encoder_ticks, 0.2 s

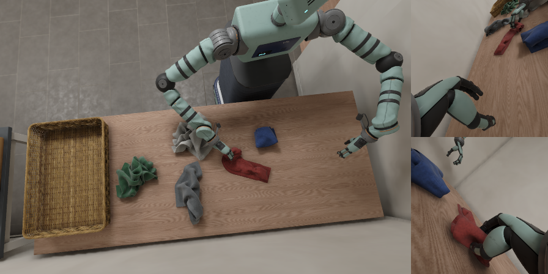R joints 19 72 -35 108 24 -4 42, 515 -283 21, 46 28 -84, 72 44 54, 9, tips 13 31 103, 18 52 105, 3 53 104. L joints 72 63 -52 83 114 -70 0, 608 226 151, 0 0 -100, -64 77 0, 46, tips 13 -10 105, 18 -69 106, 3 -69 106. Torso joints 211. Base. Camera 620 -420 1186, -19 3 -98, 22 98 -1
2261,2864,1652,3273,2325,1999,2529,9,13,31,103,18,52,105,3,53,104,2871,2764,1451,2992,3348,1249,2052,46,13,-10,105,18,-69,106,3,-69,106,211,0,0,2048

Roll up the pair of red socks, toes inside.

2336,2914,1574,3287,2372,1961,2557,0,13,37,101,17,47,104,4,51,104,2871,2764,1451,2991,3348,1249,2051,46,13,-10,104,18,-69,106,3,-69,105,211,0,0,2048
